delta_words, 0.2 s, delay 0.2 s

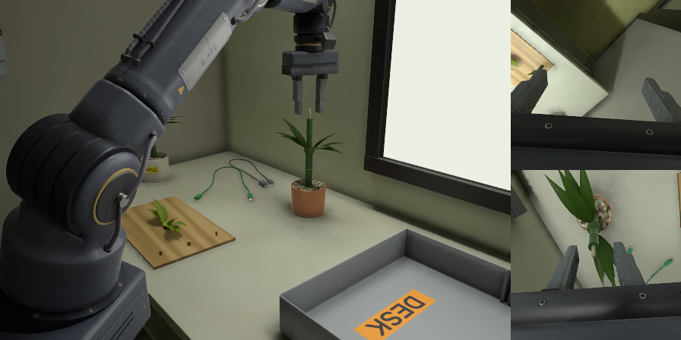R 112 187 916, -1 100 0, -93 -1 -36, 40. L -536 80 822, 0 100 0, -97 0 23, 110. Base. Camera 1110, -1 34 94, 100 2 0

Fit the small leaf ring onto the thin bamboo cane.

R left 80 up 10 near 19 ccw 3 L right 0 tipaway 0 B500500500
